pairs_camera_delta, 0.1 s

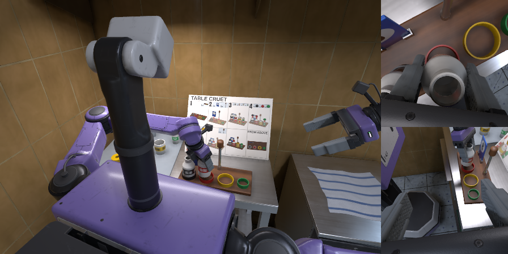R 331 29 560, -79 36 49, 23 -57 79, 94. L 61 151 855, 33 70 64, 59 38 -71, 53. Base. Camera 648, -3 -87 -48

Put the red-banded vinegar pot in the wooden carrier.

R: position x=+0 y=+0 z=+0 | L: position x=+9 y=+8 z=+11 rotation rx=+0.1 ry=+0.1 rz=-0.1 grip=-10 | base forward=+0 left=+0 turn_left=+0.0
